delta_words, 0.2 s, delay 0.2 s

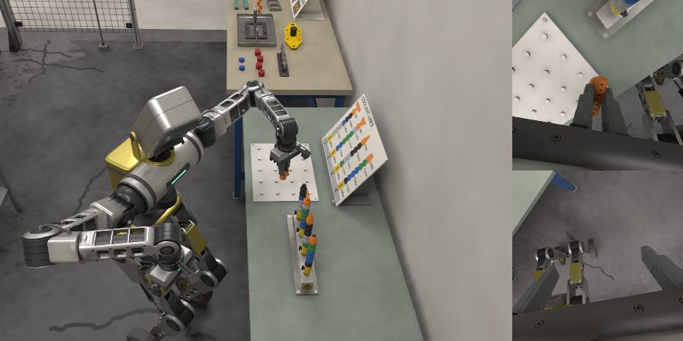R -177 1099 677, 0 100 0, -50 0 -86, 110. L 145 1226 1261, 0 100 0, -76 0 -65, 12. Base. Camera 2193, 2 70 72, 100 -3 0

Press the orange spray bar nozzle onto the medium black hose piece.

R right 0 L right 41 up 68 near 58 cw 23 close 12 B500500500
